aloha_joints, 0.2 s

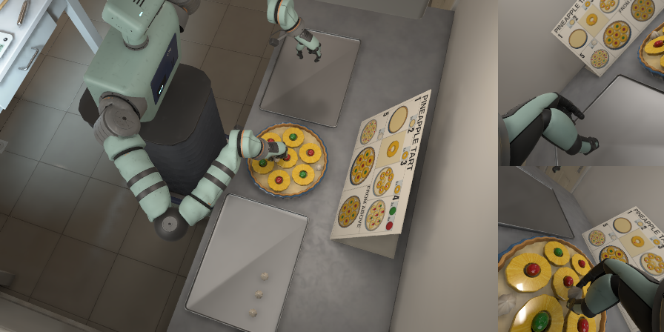R joints 64 56 -54 121 72 -82 69, 498 -103 72, 0 0 -100, 86 52 0, 10, tips 12 23 104, 12 55 105, 6 37 59. L joints 95 85 -86 128 77 -72 96, 504 242 135, -1 0 -100, -100 0 1, 24, tips 13 -14 105, 13 -65 106, 5 -37 62. Torso joints 180. Base. Camera 694 -605 1293, -20 34 -92, 94 32 -9
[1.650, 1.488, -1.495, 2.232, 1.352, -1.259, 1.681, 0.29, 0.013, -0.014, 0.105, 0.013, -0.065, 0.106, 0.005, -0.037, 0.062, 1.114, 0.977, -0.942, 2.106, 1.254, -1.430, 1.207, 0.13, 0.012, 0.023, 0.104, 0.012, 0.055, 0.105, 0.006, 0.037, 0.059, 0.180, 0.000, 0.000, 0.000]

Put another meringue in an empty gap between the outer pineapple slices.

[1.649, 1.489, -1.495, 2.233, 1.351, -1.257, 1.681, 0.29, 0.013, -0.014, 0.105, 0.013, -0.065, 0.105, 0.005, -0.036, 0.062, 1.174, 0.834, -1.003, 2.094, 1.223, -1.547, 1.365, 0.00, 0.013, 0.027, 0.104, 0.013, 0.051, 0.105, 0.006, 0.036, 0.060, 0.180, 0.000, 0.000, 0.000]
